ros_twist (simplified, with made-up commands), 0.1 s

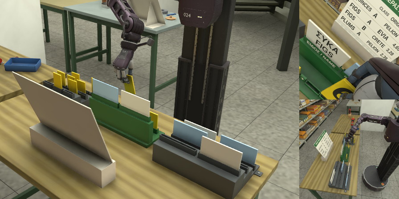R 578 -68 192, -21 8 -98, 97 -11 -22, 1, tips 12 32 104, 18 46 105, 3 46 105, -9 34 55, -18 33 50. Base. Camera 1605 559 731, -79 -41 -46, -48 88 4

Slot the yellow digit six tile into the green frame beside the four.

twist: {linear: {x: 0.028, y: 0.140, z: -0.139}, angular: {x: 0.08, y: 0.11, z: 0.18}}
gripper: {position: 0.000}
thumb: {thumb_x: 0.000, thumb_y: 0.000, thumb_z: 0.000}
index: {index_x: 0.000, index_y: 0.000, index_z: 0.000}
middle: {middle_x: 0.000, middle_y: 0.000, middle_z: 0.000}
ring: {ring_x: 0.000, ring_y: 0.000, ring_z: 0.000}
little: {little_x: 0.000, little_y: 0.000, little_z: 0.000}
cmd_vel: {linear: {x: 0.000, y: 0.000}, angular: {z: 0.00}}
